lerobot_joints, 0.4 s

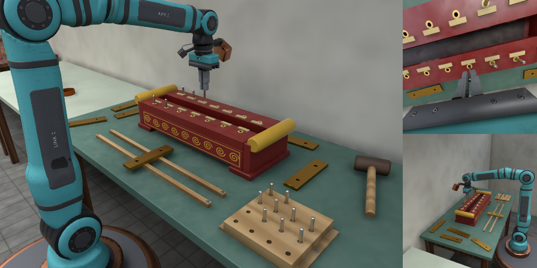R joints -5 -2 105 0 77 1, 630 47 933, 0 0 -100, -6 100 0, 7. Camera -94 -809 1280, 57 70 -43, 76 -65 -3
{"j1.pos": -4.6, "j2.pos": -2.1, "j3.pos": 104.8, "j4.pos": 0.2, "j5.pos": 77.2, "j6.pos": 1.1, "grip.pos": 6}

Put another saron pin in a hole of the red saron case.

{"j1.pos": -4.6, "j2.pos": -2.0, "j3.pos": 105.8, "j4.pos": 0.2, "j5.pos": 76.1, "j6.pos": 1.0, "grip.pos": 0}
